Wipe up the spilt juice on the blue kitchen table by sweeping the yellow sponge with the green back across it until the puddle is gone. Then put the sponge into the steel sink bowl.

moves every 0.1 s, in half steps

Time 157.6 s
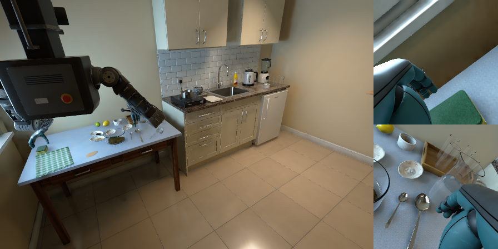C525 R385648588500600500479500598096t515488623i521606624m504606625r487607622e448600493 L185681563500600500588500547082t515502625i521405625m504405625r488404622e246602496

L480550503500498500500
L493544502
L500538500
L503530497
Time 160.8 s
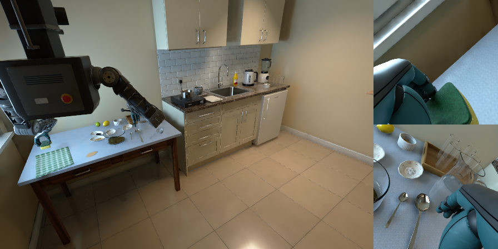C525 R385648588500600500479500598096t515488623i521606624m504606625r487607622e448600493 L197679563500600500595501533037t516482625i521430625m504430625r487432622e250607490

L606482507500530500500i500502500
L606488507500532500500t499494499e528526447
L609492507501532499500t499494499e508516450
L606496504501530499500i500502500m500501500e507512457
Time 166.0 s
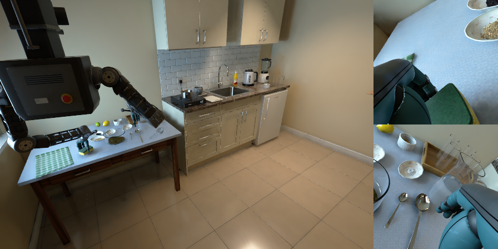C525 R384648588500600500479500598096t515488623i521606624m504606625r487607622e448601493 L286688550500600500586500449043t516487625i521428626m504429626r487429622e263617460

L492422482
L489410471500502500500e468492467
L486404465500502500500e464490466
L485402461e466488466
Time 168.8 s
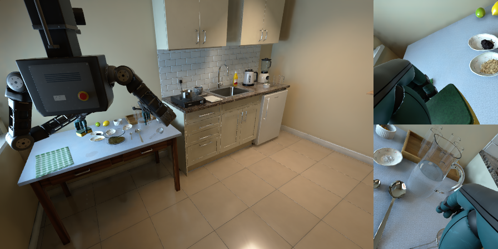C525 R408648596500600500484500599096t515488623i521606624m504606625r487607622e465600498 L301642547500600500581500442043t516487625i521428626m504429626r487429622e264612459

B517455484
B520452482
B522448481
B524445480
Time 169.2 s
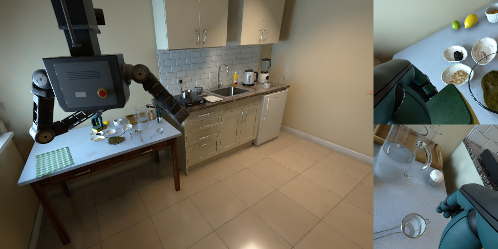C525 R435648605500600500490500599096t515488623i521606624m504606625r487607622e486600504 L325642562500600500578500438043t516487625i521428626m504429626r487429622e283612475

B526442478
B528440477
B531439477
B533438477
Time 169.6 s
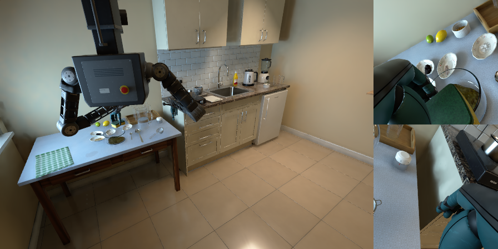C525 R469648616500600500497500600096t515488623i521606624m504606625r487607622e511600511 L356642581500600500574500432043t516487625i521428626m504429626r487429622e308612496

B534437476
L501500499 B535436475
B537436475
B539438475
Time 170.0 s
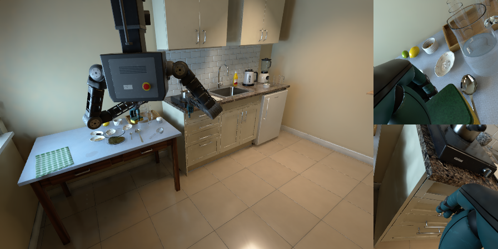C525 R505648627500600500504500600096t515488623i521606624m504606625r487607622e539600519 L390642600500600500568500427043t516487625i521428626m504429626r487429622e335612520

B539439475
B539441476
B540443477
B540445477
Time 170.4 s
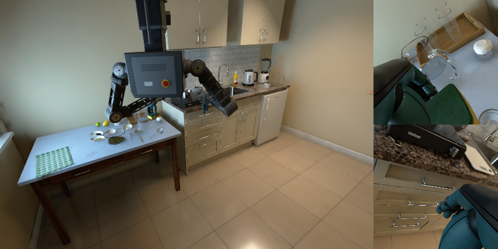C525 R536648636500600500511500599096t515488623i521606624m504606625r487607622e566600527 L419642617500600500563500423043t516487625i521428626m504429626r487429622e363612543

B539447478
B538451479
B537455480
B536458481
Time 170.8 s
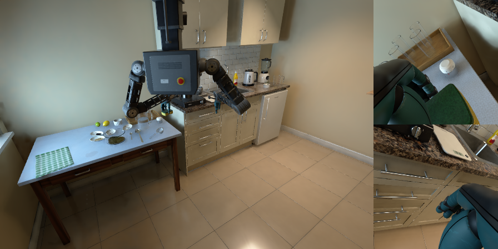C525 R566648645500600500517500599096t515488623i521606624m504606625r487607622e589600534 L448642633500600500558500419043t516487625i521428626m504429626r487429622e387612563

B534461482
B531465484
B528469486
B525473487
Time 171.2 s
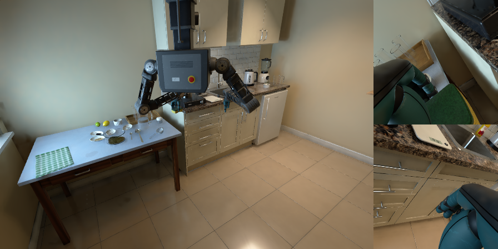C525 R591648652500600500522500597096t515488623i521606624m504606625r487607622e607600539 L473642647500600500554500416043t516487625i521428626m504429626r487429622e406612578

B521477489
B518481491
B515486493
B511489495
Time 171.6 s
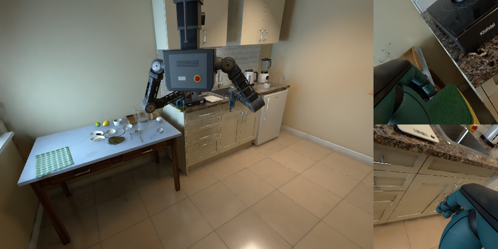C525 R602648655500600500525500597096t515488623i521606624m504606625r487607622e616600542 L484642653500600500551500414043t516487625i521428626m504429626r487429622e417612587

B506493497
hold
B502498499
B505495497
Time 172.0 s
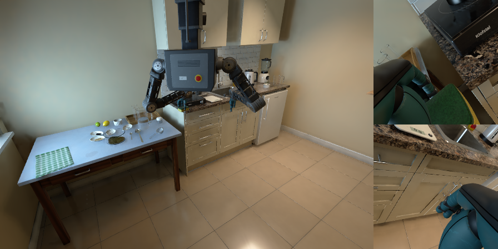C525 R604649655500600500525500597096t515488623i521606624m504606625r487607622e619600543 L486642654500600500551500414043t516487625i521428626m504429626r487429622e420612589

B510490495
B515486493
B519482492
B522478490
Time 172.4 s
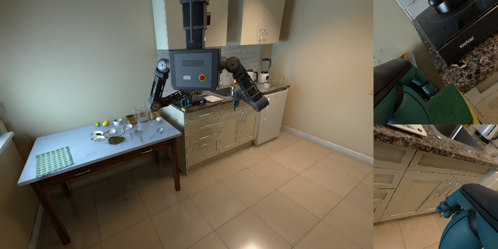C525 R615648658500600500528500596096t515488623i521606624m504606625r487607622e625600545 L496642659500600500549500413043t516487625i521428626m504429626r487429622e427612595

B526475488
B530473486
B534470485
B537467483
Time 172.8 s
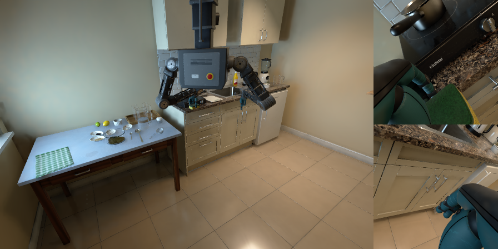C525 R631648663500600500531500595096t515488623i521606624m504606625r487607622e639600549 L513642668500600500546500411043t516487625i521428626m504429626r487429622e443612608

B541464482
B544462481
B547461479
B550460478
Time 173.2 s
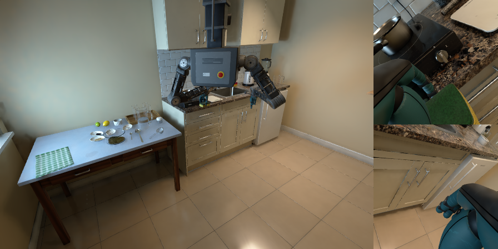C525 R662648670500600500538500593096t515488623i521606624m504606625r487607622e659600556 L544642684500600500540500408043t516487625i521428626m504429626r487429622e467612625

B553459478
B556459477
B558459476
B560459476
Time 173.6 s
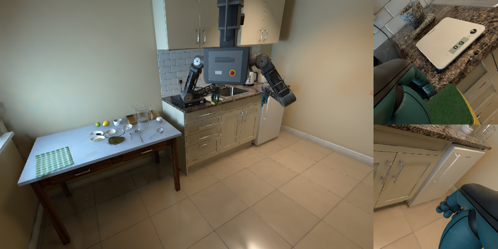C525 R693648679500600500544500590096t515488623i521606624m504606625r487607622e682600564 L577642700500600500533500406043t516487625i521428626m504429626r487429622e495612647

B561460476
B561460476
B562462476
B563464476
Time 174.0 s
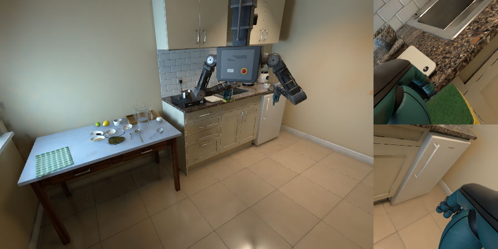C525 R726648686500600500551500586096t515488623i521606624m504606625r487607622e706600573 L612643717500600500526500403043t516487625i521428626m504429626r487429622e526612670

B562465476
B561467477
B560469478
B558471479
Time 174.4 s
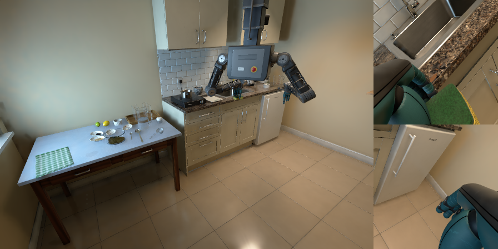C525 R756648694500600500556500583096t515488623i521606624m504606625r487607622e729600582 L644642732500600500519500402043t516487625i521428626m504429626r487429622e556612691

B556474479
B553476480
B550478482
B546481483
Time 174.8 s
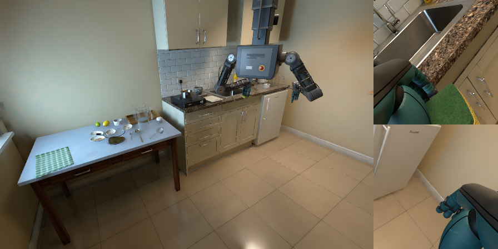C525 R781648700500600500561500579096t515488623i521606624m504606625r487607622e747600589 L671642744500600500513500401043t516487625i521428626m504429626r487429622e582612709

B542483485
B538486486
B534488488
B529489490
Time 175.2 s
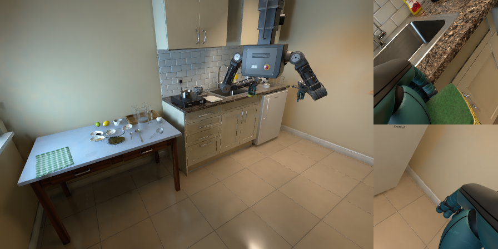C525 R797648704500600500564500577096t515488623i521606624m504606625r487607622e760600595 L689642753500600500509500400043t516487625i521428626m504429626r487429622e600612721

B524491491
B519494493
B513496495
B508497497
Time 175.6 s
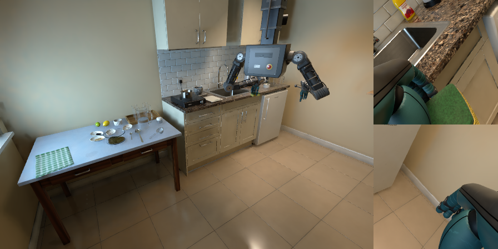C525 R805648705500600500566500575096t515488623i521606624m504606625r487607622e767600598 L698642757500600500507500400043t516487625i521428626m504429626r487429622e609612728

hold
hold
hold
hold
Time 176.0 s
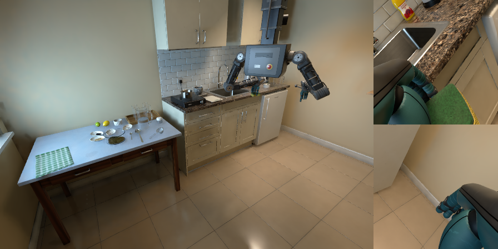C525 R805648705500600500566500575096t515488623i521606624m504606625r487607622e767600598 L698642756500600500507500400043t516487625i521428626m504429626r487429622e610612728

hold
hold
hold
L491498516500502500500
